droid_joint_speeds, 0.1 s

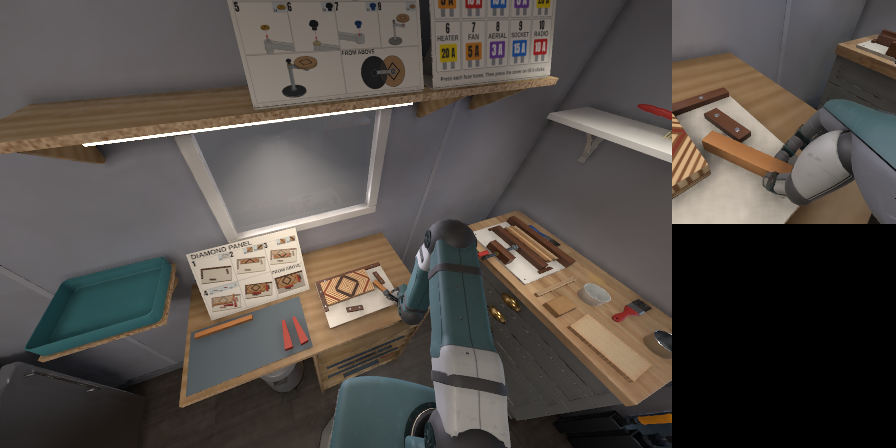R joints -3 66 120 -51 47, 535 60 39, 24 45 -86, 84 -54 -5, 5, tips 16 33 124, 16 61 125, 7 45 63. Torso joints 838. Base. Camera 20 190 942, 69 15 -70, 21 -98 0

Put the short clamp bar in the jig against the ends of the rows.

[-0.06, 0.01, -0.10, 0.07, 0.10, 1.00, -0.002, -0.016, 0.006, -0.004, 0.012, 0.008, 0.000, 0.000, 0.000, 0.000, 0.000, 0.000, 0.00]
